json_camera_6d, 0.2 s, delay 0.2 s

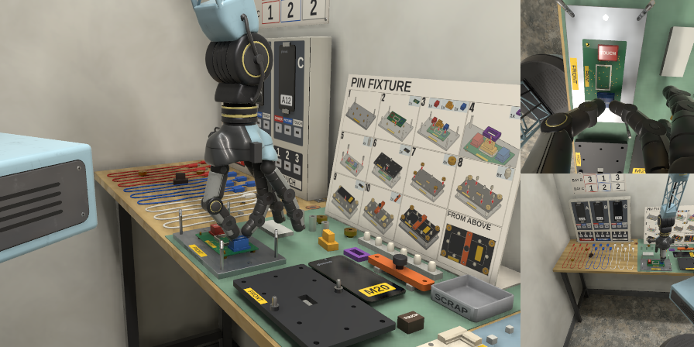R -34 89 877, 0 98 22, 88 -10 47, 4, tips 0 -15 176, 30 95 177, 0 13 178, -30 98 175. Base. Camera 350, 0 -97 -23
{"arm": {"position": [-0.034, 0.089, 0.877], "rotation": [-0.480, -0.192, 0.856, 0.877, -0.104, 0.468], "gripper": 0.004, "thumb": [0.000, -0.015, 0.176], "index": [0.030, 0.095, 0.177], "middle": [0.000, 0.013, 0.178], "ring": [-0.030, 0.098, 0.175]}, "base": [0.000, 0.000, 0.000]}

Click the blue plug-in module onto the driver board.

{"arm": {"position": [-0.034, 0.098, 0.879], "rotation": [-0.480, -0.190, 0.856, 0.877, -0.105, 0.468], "gripper": 0.000, "thumb": [0.000, 0.011, 0.162], "index": [0.030, 0.097, 0.176], "middle": [0.000, -0.026, 0.155], "ring": [-0.030, 0.098, 0.175]}, "base": [0.000, 0.000, 0.000]}
